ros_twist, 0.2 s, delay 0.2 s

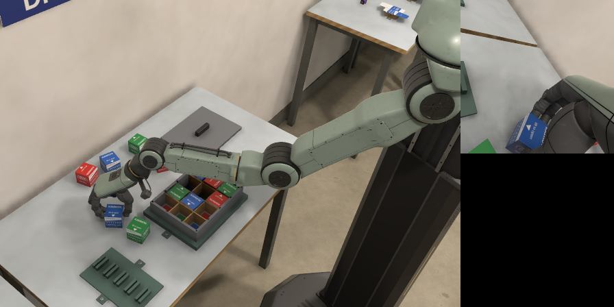R 606 -517 47, 0 0 -100, 79 -61 0, 48, tips 19 19 149, 31 85 150, 8 87 150, -13 49 80. Base. Camera 987 362 1189, -50 -53 -69, -78 62 9

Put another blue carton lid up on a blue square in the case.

twist: {linear: {x: -0.005, y: 0.005, z: 0.096}, angular: {x: 0.00, y: 0.00, z: 0.04}}
gripper: {position: 0.030}
thumb: {thumb_x: 0.000, thumb_y: 0.008, thumb_z: -0.002}
index: {index_x: -0.005, index_y: -0.015, index_z: -0.002}
middle: {middle_x: 0.000, middle_y: -0.007, middle_z: -0.003}
ring: {ring_x: 0.000, ring_y: 0.000, ring_z: -0.005}
cmd_vel: {linear: {x: 0.000, y: 0.000}, angular: {z: 0.00}}
